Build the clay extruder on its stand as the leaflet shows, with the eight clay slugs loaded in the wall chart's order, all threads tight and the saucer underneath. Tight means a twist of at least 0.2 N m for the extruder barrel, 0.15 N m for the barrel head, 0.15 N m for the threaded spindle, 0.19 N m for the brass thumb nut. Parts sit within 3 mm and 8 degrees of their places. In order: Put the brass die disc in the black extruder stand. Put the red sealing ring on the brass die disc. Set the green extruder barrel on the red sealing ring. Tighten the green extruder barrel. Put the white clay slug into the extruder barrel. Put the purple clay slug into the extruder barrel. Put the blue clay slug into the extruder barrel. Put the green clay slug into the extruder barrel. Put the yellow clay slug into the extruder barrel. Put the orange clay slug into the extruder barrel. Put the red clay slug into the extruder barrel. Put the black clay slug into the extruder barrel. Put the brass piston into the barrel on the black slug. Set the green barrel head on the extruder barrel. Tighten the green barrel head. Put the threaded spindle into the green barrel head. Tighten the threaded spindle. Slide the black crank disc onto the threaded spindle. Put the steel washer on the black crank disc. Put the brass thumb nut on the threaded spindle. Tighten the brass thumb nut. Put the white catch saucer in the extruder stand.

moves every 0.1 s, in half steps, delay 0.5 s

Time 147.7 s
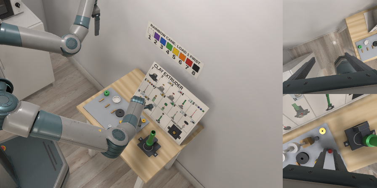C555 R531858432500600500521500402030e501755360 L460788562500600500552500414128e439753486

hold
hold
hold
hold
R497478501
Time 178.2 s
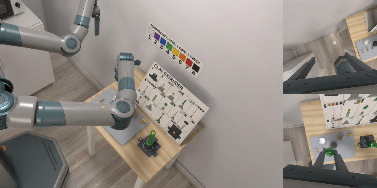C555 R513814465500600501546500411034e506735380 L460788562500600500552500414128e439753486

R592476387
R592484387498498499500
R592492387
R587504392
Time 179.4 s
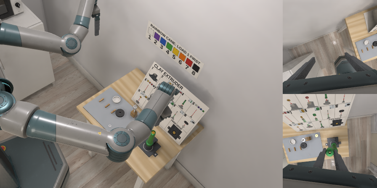C555 R557805412499600500547500412034e505728344 L460788562500600500552500414128e439753486

hold
hold
hold
hold
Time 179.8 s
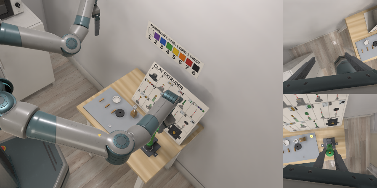C555 R560810409500600500547500412034e505729344 L460788562500600500552500414128e439753487

R494498504
hold
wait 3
R496496500
R492498498
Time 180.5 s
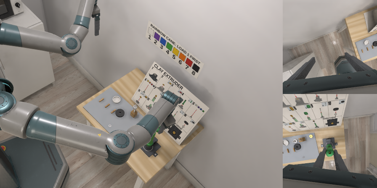C555 R560811408500600500547500412034e505729344 L460788562500600500552500414128e439753487

R488498496
R485500494
R485500494
R485500494
R485500494
R485500494
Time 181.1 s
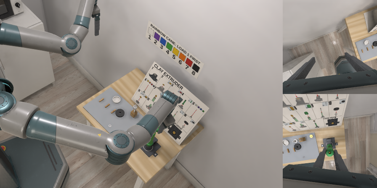C555 R560811409500600500547500412034e505729344 L460788562500600500552500414128e439753487

R486502493
R485504494
R487504495
R490504497
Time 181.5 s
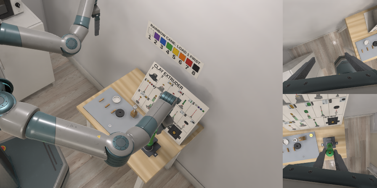C555 R558811408500600500547500412034e505729342 L460788562500600500552500414128e439753487

R492506498
R496506500
R496508500
R497508501
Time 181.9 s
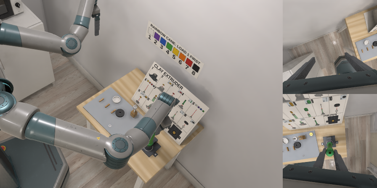C555 R556812407500600500547500412034e504730340 L460788562500600500552500414128e439753487

R496508500
R497508501
R497506501
R497496501
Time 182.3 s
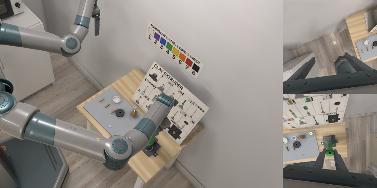C555 R555813406500600500547500412034e504730339 L460788562500600500552500414128e439753487

hold
hold
hold
hold
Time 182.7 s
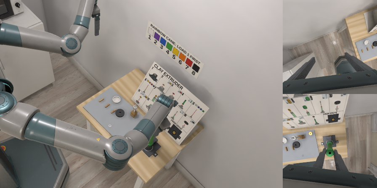C555 R555815406500600500547500412033e504731339 L460788562500600500552500414128e439753487

hold
R497498501
R497500501500508500500
R497500501501546498500
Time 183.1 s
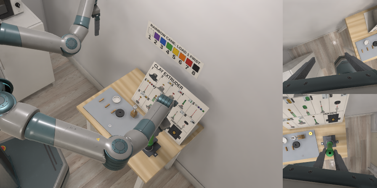C555 R555815406500600500547500412033e504731339 L460788562500600500552500414128e439753487

R497500501501590498500
R497500501501626498500
R497500501500642500500
R496500503500650500500
R496500503500650500500
R496500503501652498500
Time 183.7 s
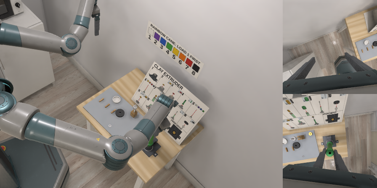C555 R555815406500600500537500407033e504731339 L460788562500600500552500414128e439753487

R496500503501652498500e500504504
R496500503501652498500
R496500503501652498500
R496500503501652498500
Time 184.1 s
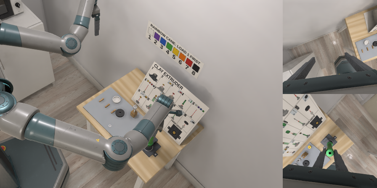C555 R555815406500600500463500407033e504732339 L460788562500600500552500414128e439753487

R496500503501652498500
R498500504501652498500
R498500504501650498500
R498500504501650498500
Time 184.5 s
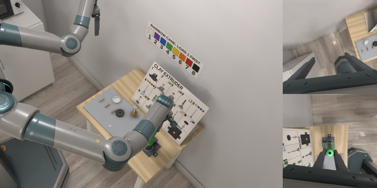C555 R555815406500600499411500455033e504733339 L460788562500600500552500414128e439753487

R498500504501652498500e503502508
R498500504501652498500
R498500504501652498500
R499500502498652499500
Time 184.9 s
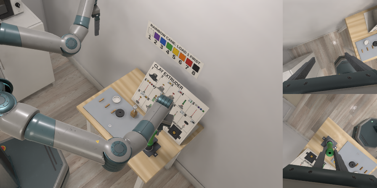C555 R555815406500600500411500545033e503734339 L460788562500600500552500414128e439753487

R499500502498652499500
R499500502500652500500
R499500502501652498500
R499500502501652498500
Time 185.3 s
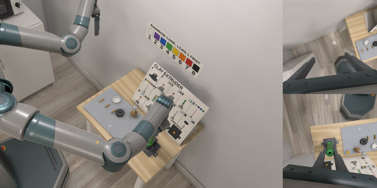C555 R555815406500600500472500596033e503734339 L460788562500600500552500414128e439753487

R499500502499652497500
R499498502498652499500
R499498502498644499500
R497498501500606500500
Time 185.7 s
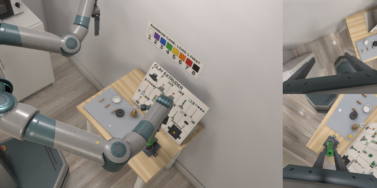C555 R555815406500600500552500586033e503736339 L460788562500600500552500414128e439753487

hold
R497498501
R497498501501508498500
hold
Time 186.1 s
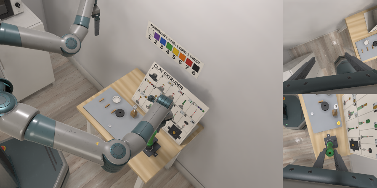C555 R555815406500600500595500530033e503737339 L460788562500600500552500414128e439753487

hold
hold
R497498501500500500510
R497498501500500500509
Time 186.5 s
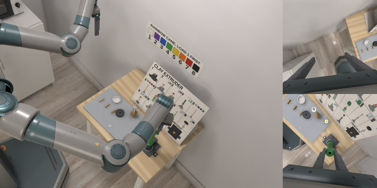C555 R555815406500600500599500485033e503738339 L460788562500600500552500414128e439753487

hold
hold
R497498501500476500500
R497496501500432500500e502492505
